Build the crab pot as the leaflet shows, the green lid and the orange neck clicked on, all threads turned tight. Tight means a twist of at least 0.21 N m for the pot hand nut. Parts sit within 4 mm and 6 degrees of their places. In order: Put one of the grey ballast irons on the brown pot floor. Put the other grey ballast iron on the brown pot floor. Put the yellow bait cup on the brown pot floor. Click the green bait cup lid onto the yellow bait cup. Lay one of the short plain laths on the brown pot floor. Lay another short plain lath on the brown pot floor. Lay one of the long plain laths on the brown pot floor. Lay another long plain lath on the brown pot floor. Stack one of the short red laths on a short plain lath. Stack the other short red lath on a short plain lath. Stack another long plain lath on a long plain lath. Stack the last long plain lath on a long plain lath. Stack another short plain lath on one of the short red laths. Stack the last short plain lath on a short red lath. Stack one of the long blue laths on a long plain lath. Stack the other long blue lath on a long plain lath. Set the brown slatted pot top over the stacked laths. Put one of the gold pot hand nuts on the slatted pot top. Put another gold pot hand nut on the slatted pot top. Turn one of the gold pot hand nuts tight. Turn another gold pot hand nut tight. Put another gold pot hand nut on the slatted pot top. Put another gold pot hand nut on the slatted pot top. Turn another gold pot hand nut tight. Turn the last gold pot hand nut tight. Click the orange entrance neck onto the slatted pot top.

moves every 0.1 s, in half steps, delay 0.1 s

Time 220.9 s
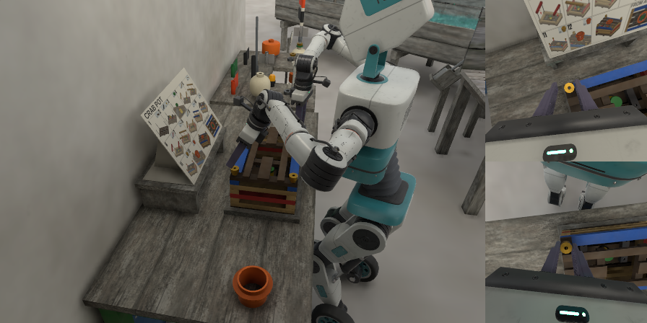C535 R557678562500600500457500410029e591606629 L491669491456589514532501595044e546614412

R500500500 L500498496500460491500
L500498496500456491500
L502498496501442487500
L504500495503426484500
L506502496504418482500
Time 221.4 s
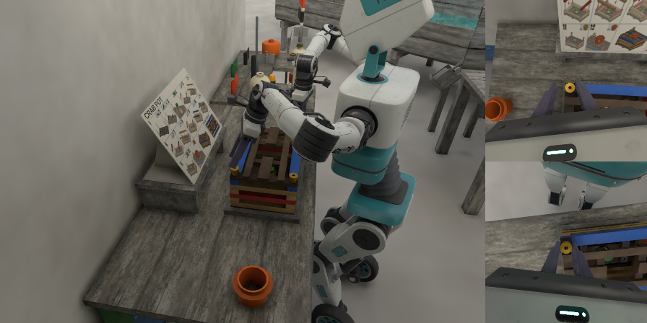C535 R558678562500600500457500410029e591606629 L491668490466594492478500597047e540595425

L507504499507416484500
L506506501511416485500
L506506501513416486500
L505508502514416489500
L505510504515418491500
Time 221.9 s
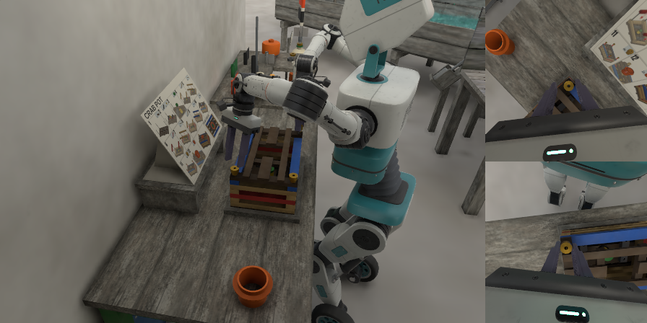C535 R557678562500600500457500410029e591606629 L493670490489598484418500558047e535586438

L504512506518418495500
L501514507519418498500
L500520509517418501500e510496493
L499526508514424502500e511494494
L498530504510450502500e505500494
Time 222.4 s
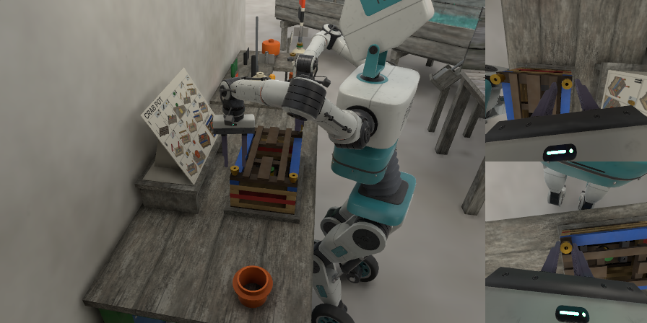C535 R557678562500600500457500410029e591606629 L493674492500600496401500483047e537586437

L499532502505480502500
L499522502502494501500
hold
hold
hold
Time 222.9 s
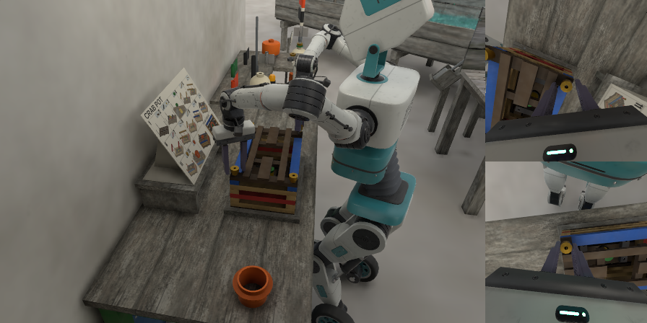C535 R558678562500600500457500410029e591606629 L493680492500600500406500467047e536586436

R500504500
R500510500
R500510500
R502506501 L500500500500502500467
hold
L500500500500500500500
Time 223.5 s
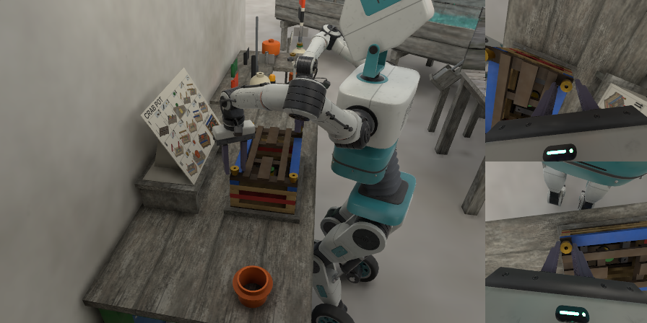C535 R557679562500600500457500410029e591607629 L493679492500600500405500468045e536586436

hold
hold
hold
R500504500500508500500 L502500501500506500500
R500504500500548500500e506484496 L502502501500544500500
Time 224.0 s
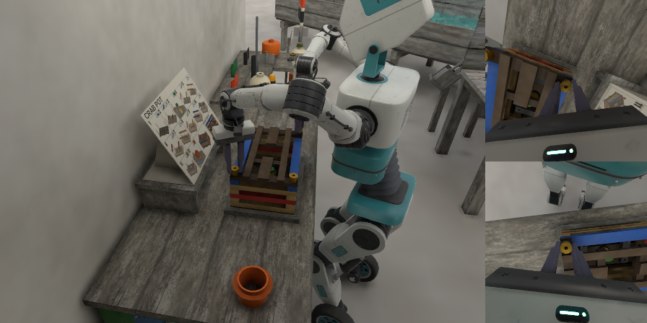C535 R557679562500600500454500411029e591607629 L493679492500600500405500469029e536586436

R500504500500590500500 L502504501500586500500
R500504500500608500500 L502504501500606500500
R500504500500612500500e509470491 L502504501500610500500
R500504500500612500500 L502504501500608500500
R500504500500612500500 L502504501501608498500
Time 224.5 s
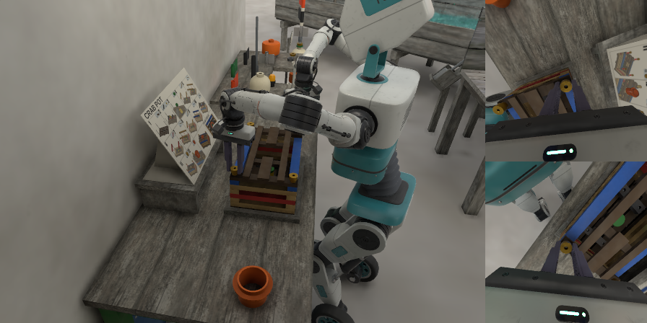C535 R557680562500600500400500497029e593599626 L493680492500600500424500565029e533595431

R500504500500612500500e510466483 L502504501501608498500
R500504500500612500500 L502504501501610498500
R500504500500614500500 L502504501501610498500
R500504500500614500500e513462477 L502504501501608498500
R500504500500612500500 L502504501501608498500
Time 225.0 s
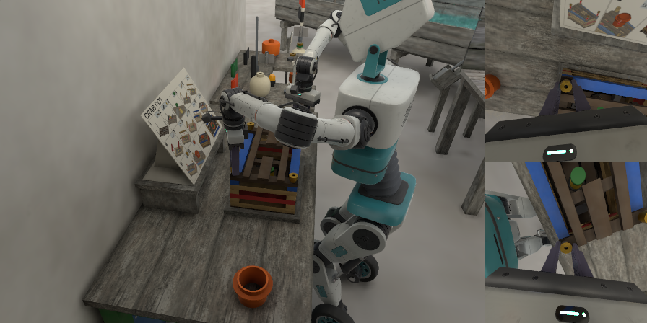C535 R558680562500600500449500586029e597590622 L493680492500600500516500599029e531602428

R500504500500612500500 L502504501501610498500
R500504500500612500500 L502504501501610498500
R500504500500612500500e517460464 L502504501501608498500
R500504500500614500500 L502504501501608498500
R500504500500614500500 L502504501501608498500
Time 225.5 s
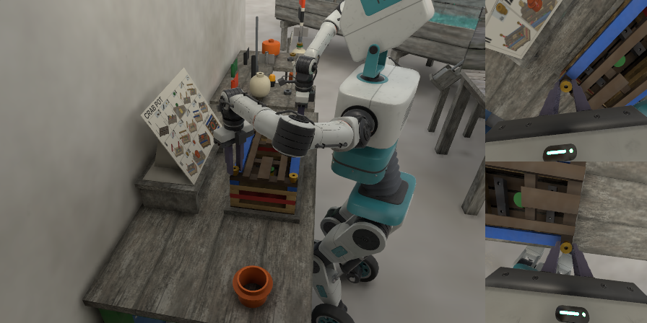C535 R558680561500600500550500587029e601579613 L493680492500600500593500537029e530606427

R499504502500612500500 L502504501500608500500
R499504502500612500500 L502504501501610498500
R499504502500612500500 L502504501501610498500
R499504502500606500500e519468445 L502504501500608500500
R499504502500566500500 L502504501500608500500
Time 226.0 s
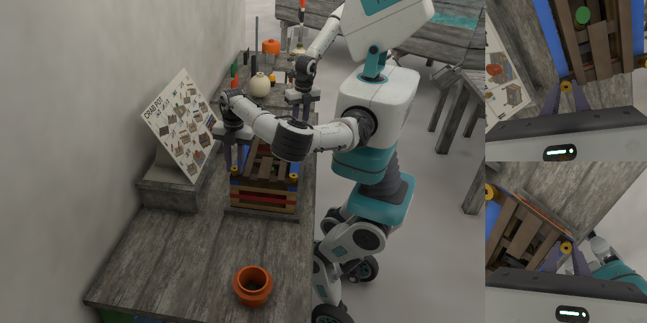C535 R557680561500600499599500512028e606570601 L493680492499600500586500449029e529609426

R499504502500524500500 L502504501501610498500
L502504501501610498500
L502504501500608500500
L502504501500608500500e496514498
L502504501501602498500
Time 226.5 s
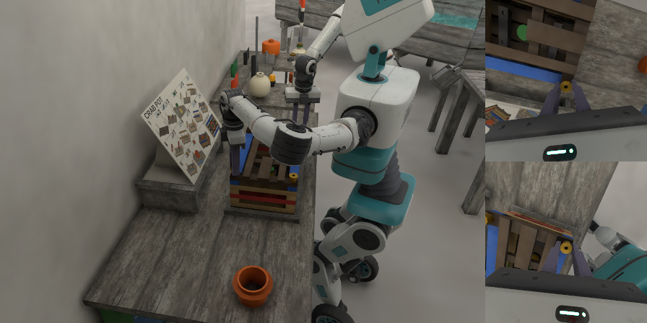C535 R557680561500600499600500501028e607570600 L493680492499600500491500400028e528611426

L502504501501564498500
hold
L502504501500504500500
hold
hold
R500500500 L500500500
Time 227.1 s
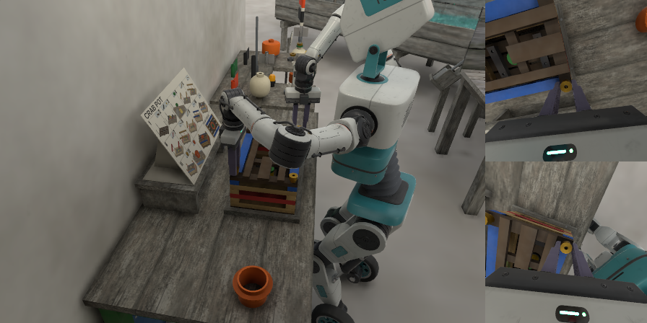C535 R557680561500600499600500501028e607570600 L493680492499600500473500404028e528612426

hold
hold
hold
R500500500500500500511 L500500500500500500511
hold
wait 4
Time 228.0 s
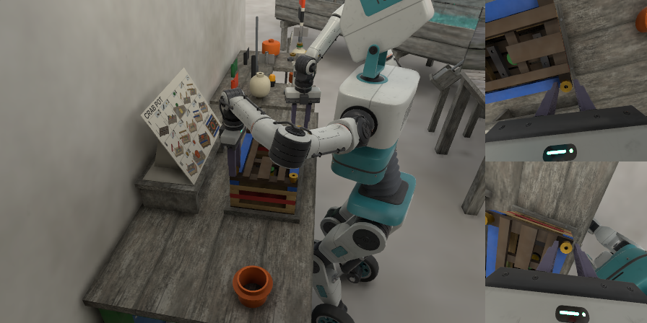C535 R557680561500600499600500501039e607570599 L493680492499600500473500404039e528612426

R500500500500496500500 L500500500500498500500
R500502500500462500500 L500502500499466497500
R499504502500416500500 L502502501499424497500
R499504502500394500500 L502502501500402500500
R502500501500390500500 L502500501500398500500
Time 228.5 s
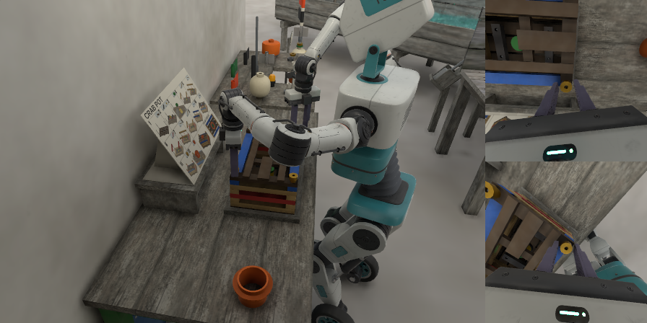C535 R557680562500600499586500551039e604574607 L493680492500600500520500402039e529610426

R500498500502388501500 L501500498500398500500
R500500500500388500500 L500500500500396500500e502496501
R500502500500388500500 L500500500498396499500
R500500500500388500500e486534531 L500500500498398499500
R500500500500388500500 L500500500500398500500
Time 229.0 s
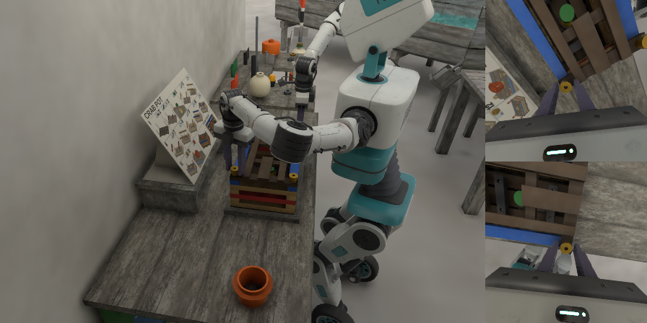C535 R558680562500600500496500600039e599585618 L493680492500600500593500462039e529608426

R500500500500388500500 L500500500500398500500
R500500500500388500500 L500500500500398500500
R500500500500388500500e488532521 L500500500498396499500e501490503
R501500498500388500500 L500500500498396499500
R501500498500388500500 L500500500500398500500
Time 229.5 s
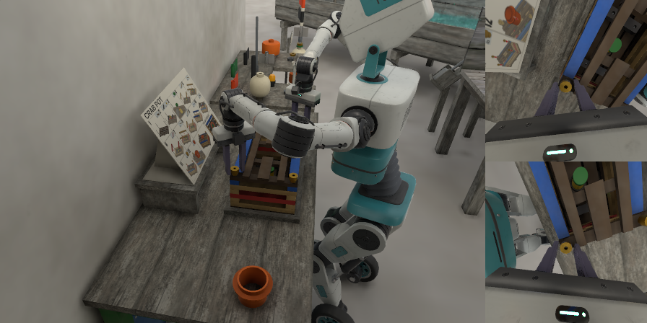C535 R557680561500600500410499544039e595595624 L493680492500600500583500556039e530605427

R500500500500388500500e489532515 L500498500500398500500
R500500500500390500500 L500498500500398500500
R500500500501390498500 L500500500500398500500
R500500500501388498500e490530508 L500500500500398500500
R500500500500388500500 L500500500500396500500
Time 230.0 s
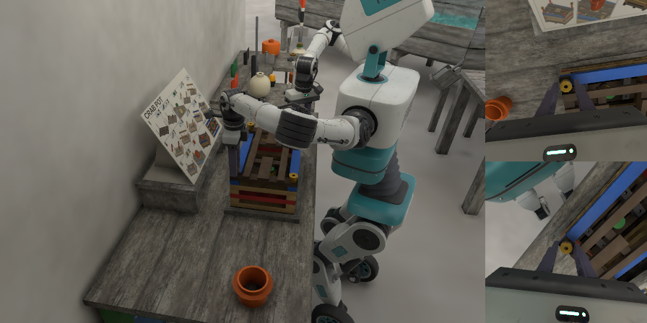C535 R557680562500600500425500434039e592604628 L493680492500600500490500599039e532600429

R500500500500388500500 L500500500500396500500
R500500500500388500500e493524506 L500500500500398500500
R500500500500390500475 L500500500500400500474
R500500500500426500500 L500498500500432500500
R500500500500472500500 L500500500500474500500
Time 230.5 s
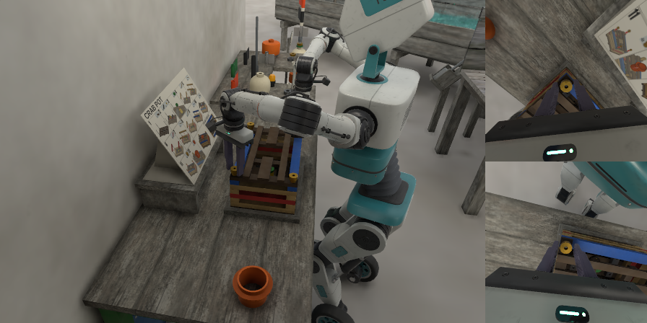C535 R557680562500600500501500400039e590611630 L493680492500600500422500562031e534594432

R500500500 L500500500
hold
hold
hold
hold
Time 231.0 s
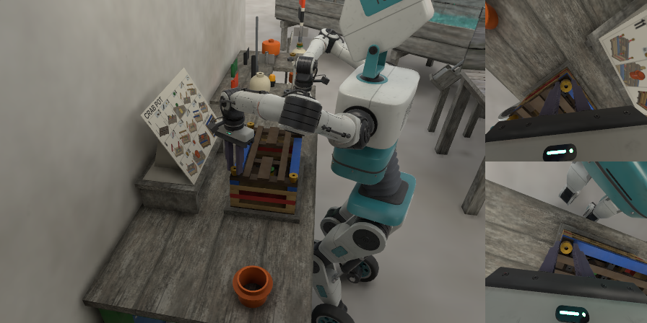C535 R557680561500600499501499400029e590611630 L493680492500600500422500562028e534594432

hold
hold
R500500500500544500500 L500500500500544500500
R500500500500588500500e507476494 L500500500500588500500
R500500500500602500500 L500500500500604500500
R500500500500604500500 L500500500500604500500
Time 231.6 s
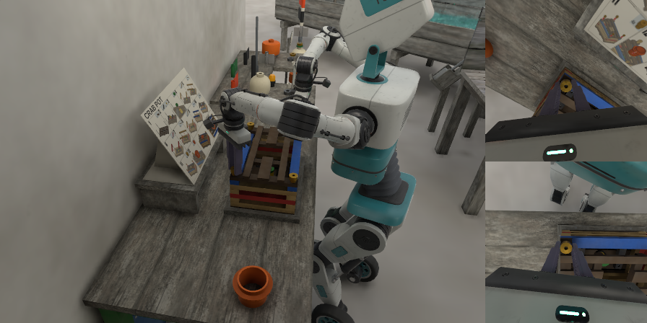C535 R557680561500600500443499418028e591607629 L493680492500600500473500596028e532598430

R500500500500604500500e507470490 L500500500501604498500
R500500500500604500500 L500500500501604498500
R500500500501604498500 L500500500500604500500
R500500500501604498500 L500500500502604501500
R500500500500606500500e510468487 L500500500502606501500
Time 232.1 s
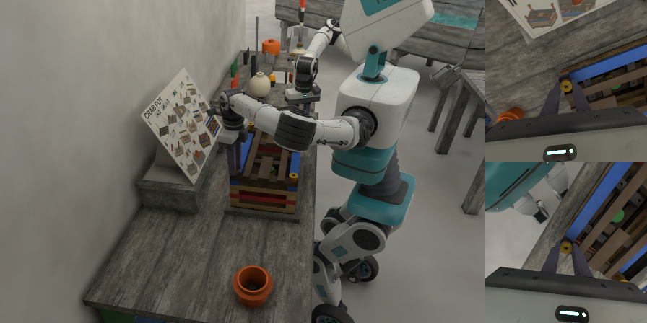C535 R557680561500600500400500494028e593600627 L493680492500600500558500581028e531603428

R500500500500606500500 L502500501500606500500
R500500500500604500500e512466483 L502500501500604500500
R500500500500604500500 L502500501500604500500
R500500500500604500500 L502500501500604500500
R500500500500604500500e514466480 L502500501501604498500
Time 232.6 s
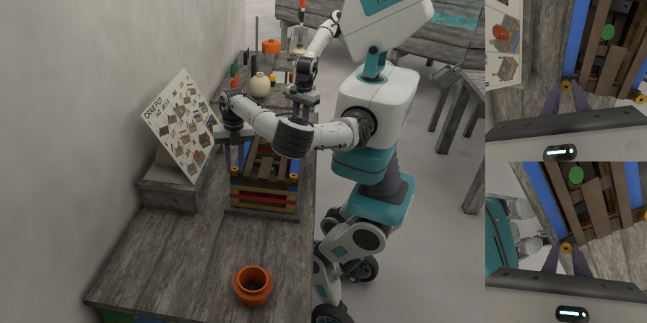C535 R557680561500600500441500581028e596591622 L493680492500600500600500495028e529607427

R500500500500604500500 L502500501501604498500
R500500500500604500500 L502500501501604498500
R500500500500604500500e515464472 L502500501501604498500
R500500500500604500500 L502500501501606498500
R500500500500604500500 L502500501501606498500
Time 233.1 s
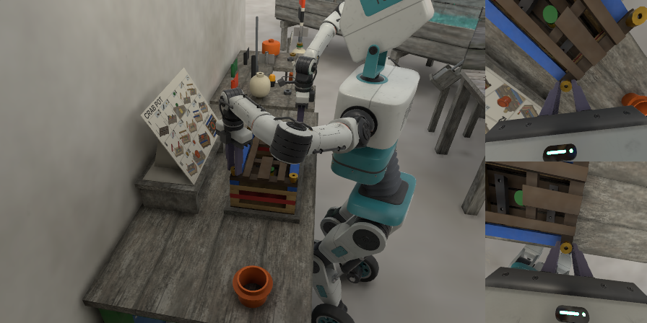C535 R557680561500600500545500590028e600581615 L493680492500600500541500409028e529610426

R500500500500604500500e517464462 L504500502501604498500
R500500500500604500500 L502500501500604500500
R500500500500604500500 L502500501500604500500
R500500500500604500500 L503500499501604498500
R500500500500604500500 L503500499501598498500e496514498
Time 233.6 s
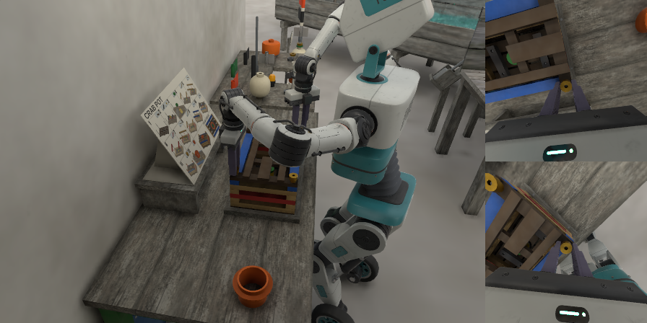C535 R557680561500600499598500521028e605572603 L493680492500600500455500411028e528611426

R500500500500604500500 L503500499500560500500
R500500500502596501500 L503500499500520500500
R500500500502558501500
R500500500500520500500
hold
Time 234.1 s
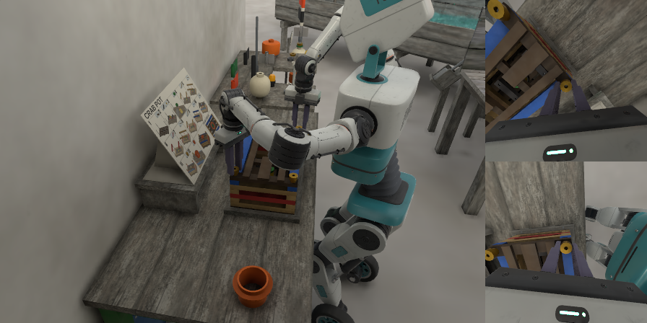C535 R557680561500600499590500456028e608567594 L493680492499600500433500426028e528613425

hold
R500500500500498500511 L503500499499500497511
hold
R500500500500500500500
L503500499500498500500
hold
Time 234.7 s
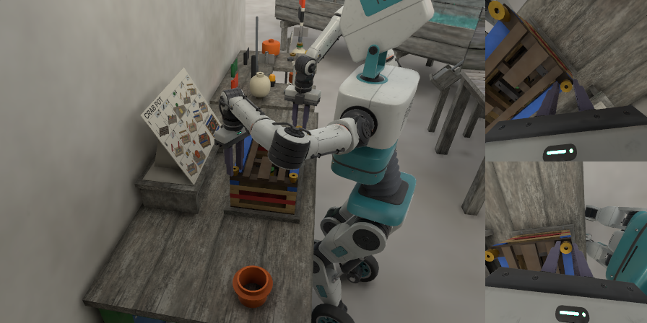C535 R557680561500600500590500456039e608567594 L493680492500600500432500426039e528613426

hold
R500500500500474500500 L500500500500474500500
R500500500500428500500 L500500500500430500500
R500500500500398500500 L499500502500400500500
R500500500500390500500 L499500502500390500500
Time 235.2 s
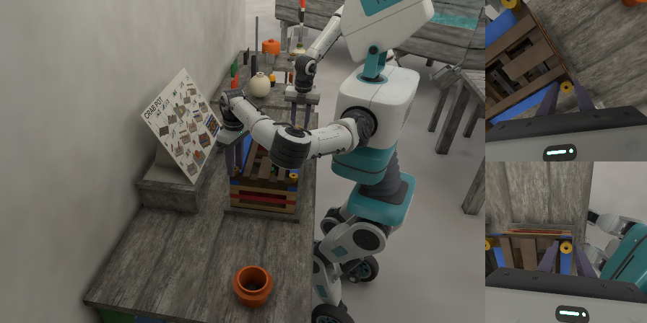C535 R557680561500600499600500501039e606570601 L493680492500600500472500404039e528612426

R500500500500388500500 L500500500500390500500
R500500500500388500500 L501500498500390500500e501494503
R499500502500388500500 L500500500498388499500
R500500500499388502500 L500500500500388500500
R500502500499390502500e485532533 L500500500500390500500e502496501
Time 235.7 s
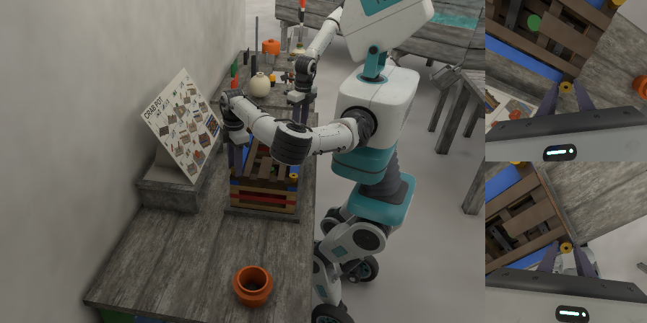C535 R557680562500600500556500583039e601581614 L493680492500600500562500422039e529609426

R500500500500390500500 L500500500500390500500
R500500500500388500500 L500500500500390500500
R500500500500388500500 L500500500500390500500
R500500500500388500500e486534522 L500500500500388500500
R500500500500388500500 L500500500501388498500
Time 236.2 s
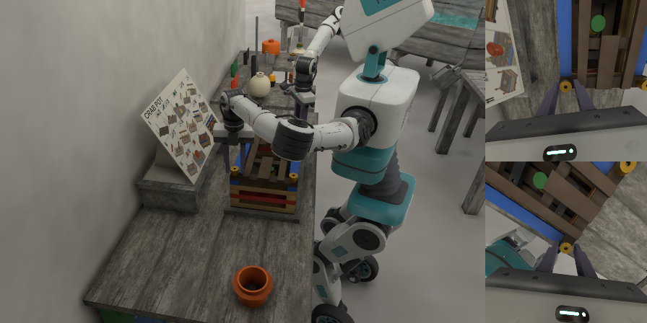C535 R557680562500600500455500589039e596590622 L493680492499600500599500515039e530606427

R501500498500388500500 L500500500499390497500
R501502498500388500500 L500500500498390499500e502488505
R500502500500388500500e492530514 L500500500500390500500
R500500500500388500500 L500500500500390500500
R500500500500388500500 L500500500500388500500
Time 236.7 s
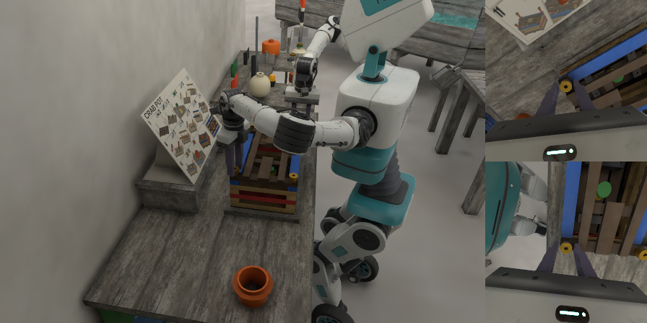C535 R557680562500600500400500503039e593600627 L493680492500600500535500594039e531603428

R500500500500388500500e491528511 L500500500500388500500
R500500500500388500500 L500500500500390500500
R500500500500388500500 L500500500500390500500
R500502500500414500500 L502500501500390500500
R500500500500460500500 L502500501500390500500
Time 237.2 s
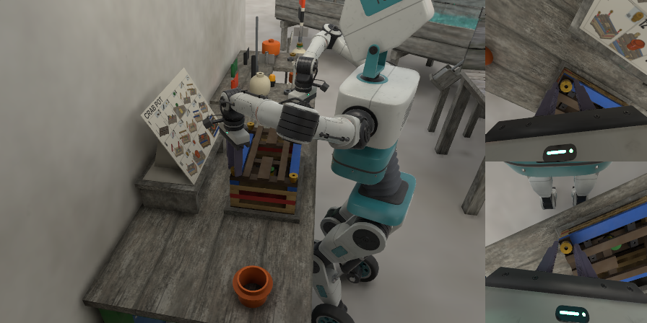C535 R557680562500600500448500415039e591608629 L493680492500600500436500577039e533596431

L500500500500390500500
L500500500500388500500
L500500500500414500500
R500500500500500500500 L500500500500460500500
hold
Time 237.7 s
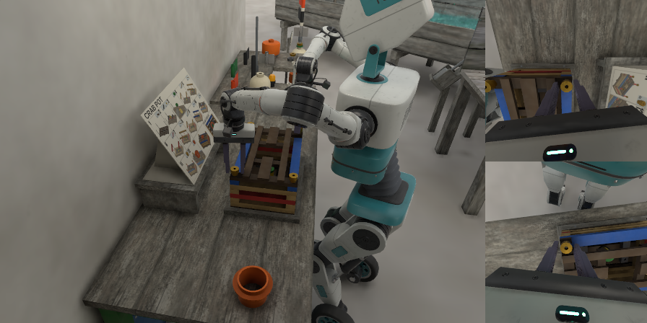C535 R557680562500600500456500410039e591608629 L493680492500600500400500495039e535589435

hold
R500500500500500500475 L500500500500500500475
hold
hold
hold
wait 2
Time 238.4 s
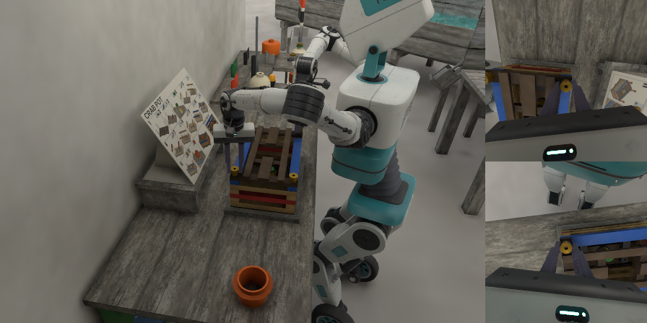C535 R557680562500600500456500410028e591608629 L493680492499600500400499495028e535589435

R500500500500508500500 L503500499501508498500
R500500500500544500500e504482495 L503500499501548498500
R500500500500584500500 L502500501500590500500
R500500500500602500500 L502500501500608500500
R500500500500604500500 L502500501500612500500
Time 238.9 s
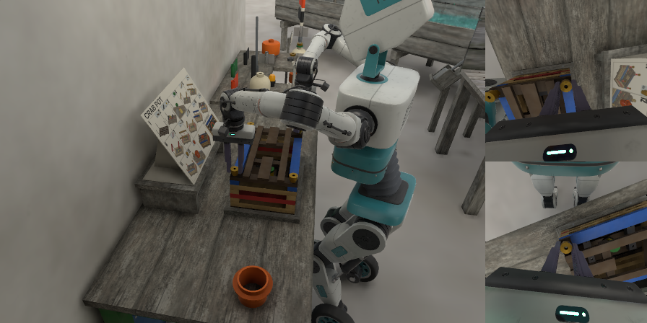C535 R557680562500600500417500445028e592604628 L493680492500600500413500548028e533594432

R500500500500604500500e509468489 L502500501500612500500
R500500500500606500500 L500500500500612500500
R500500500500606500500 L500500500501612498500
R500500500500604500500e511468485 L500500500501610498500
R500500500500604500500 L500500500500610500500
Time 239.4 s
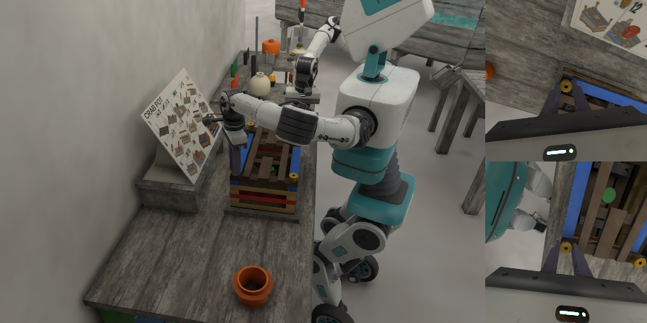C535 R557680562500600500405500531028e595596625 L493680492500600500490500599028e531601428

R500500500500606500500 L500500500500610500500
R500500500500606500500e512466479 L500500500500612500500
R500500500500604500500 L502500501500612500500
R500500500498604499500 L502500501502610501500
R500500500498606499500e514464474 L502500501502610501500
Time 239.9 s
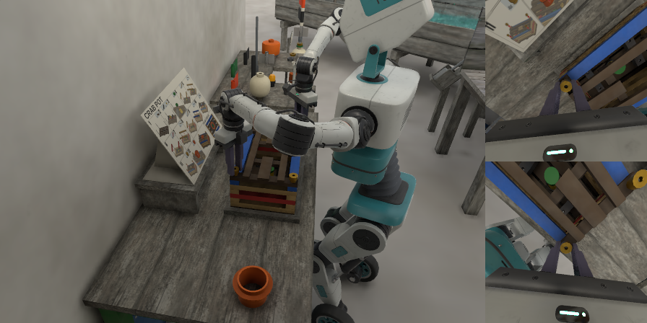C535 R558680562500600500475500597028e598587620 L493680492500600500581500558028e530606427

R500500500500606500500 L502500501501612498500
R500500500500604500500 L502500501501612498500
R500500500500604500500 L501500503500610500500
R500500500500604500500 L501500503500610500500
R500500500500604500500 L501500503500610500500
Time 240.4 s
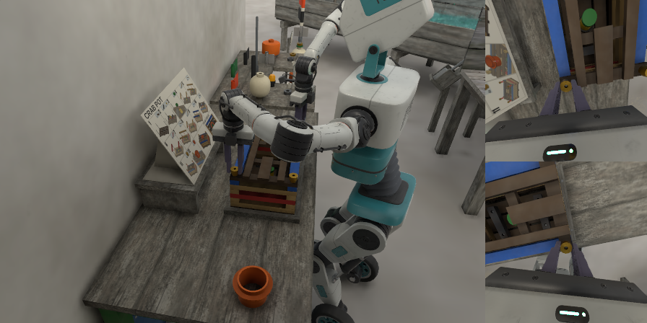C535 R558680561500600500568500573028e602577611 L493680492500600500591500458027e529609426

R500500500500604500500e519464449 L504500502500612500500
R500500500500604500500 L504500502500612500500
R499500502503606499500 L504500502500612500500
R499500502501606498500 L504500502500610500500e497514497
R499500502500596500500 L504500502500610500500
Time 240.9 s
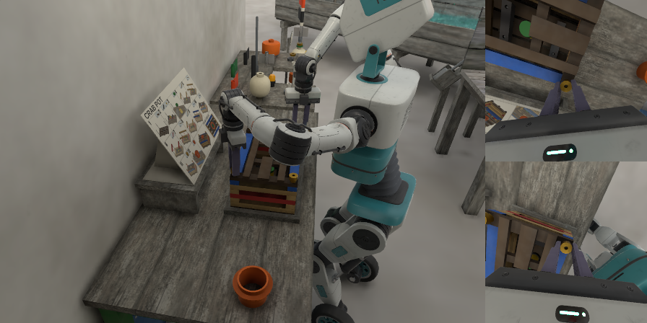C535 R557680561500600500598500481028e607568597 L493680492500600500508500400027e528611426

R499500502500560500500 L504500500500612500500
L504500500500604500500
L503500499501564498500
L503500499501522498500
hold
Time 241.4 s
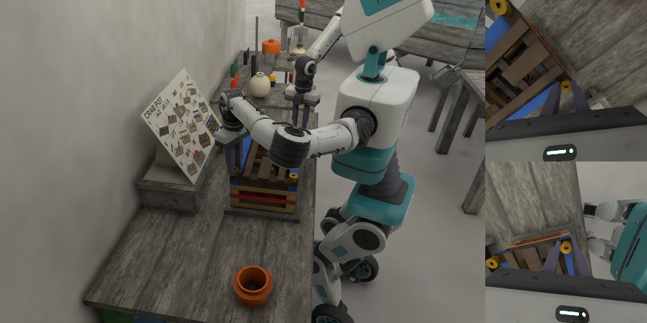C535 R557680561500600499585500447028e609567593 L493680492500600500433500426027e528612426

hold
L500500500500500500500
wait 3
R500500500500498500511 L500500500500498500512
hold
L500500500500500500500
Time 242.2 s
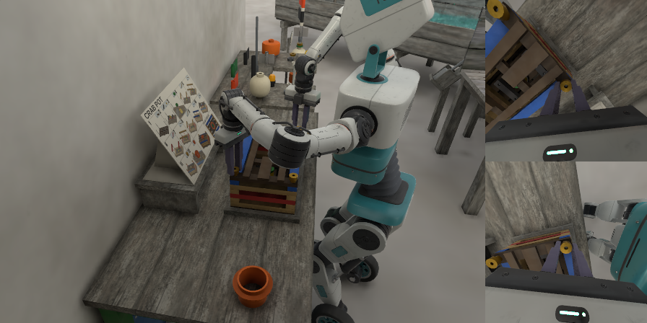C535 R557680561500600499585500447028e609567593 L493680492500600500433500426033e528612426

hold
hold
hold
R502500501501482498500 L500500500500482500500
R502500501502440501500 L503500499500438500500
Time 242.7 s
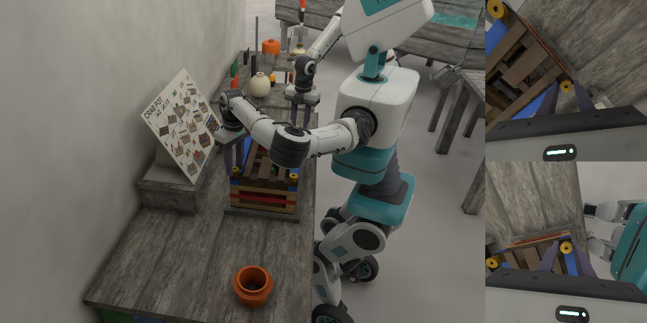C535 R558680562500600500591500458039e608567594 L493680492500600500442500419039e528612426

R500500500500404500500 L503500499500402500500
R500500500500390500500 L502500501500390500500
R497500501500390500500 L500500500500388500500
R500500500500390500500 L500500500500388500500e502494501
R500500500500390500500 L500500500500388500500
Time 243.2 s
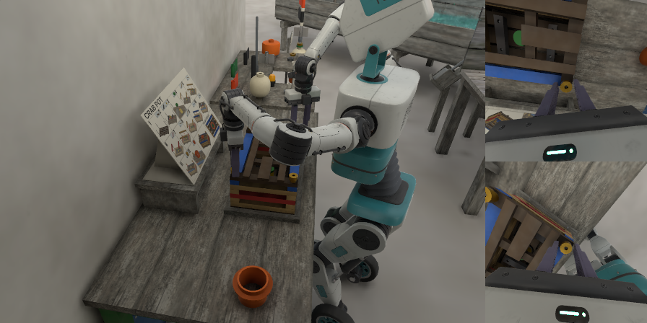C535 R557680562500600500588500548039e603575608 L493680492500600500532500405039e529610426

R500502500500390500500 L500500500500388500500
R500500500500390500500 L500500500500388500500
R500500500500390500500 L500500500501388498500e501492503
R500500500500390500500 L500500500501388498500
R500500500500390500500e488534527 L500500500498388499500
